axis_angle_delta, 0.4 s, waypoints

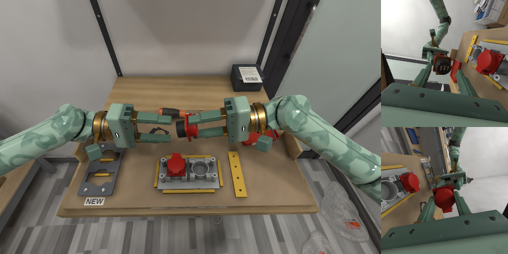R 418 -13 180, -3 98 -20, -2 20 98, 44. L 413 58 176, 1 -99 -11, 1 11 -99, 60. Base. Head 0 50. Camera 151 -1 500, 64 0 -77, 0 -100 0

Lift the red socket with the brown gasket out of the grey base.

right position: 0.7 0.0 0.5; rotation: 1.00 0.04 -0.05 11.4; gripper: 3.4
left position: 0.8 0.1 0.6; rotation: -1.00 -0.01 0.07 6.3
base: 0.0 0.0 0.0
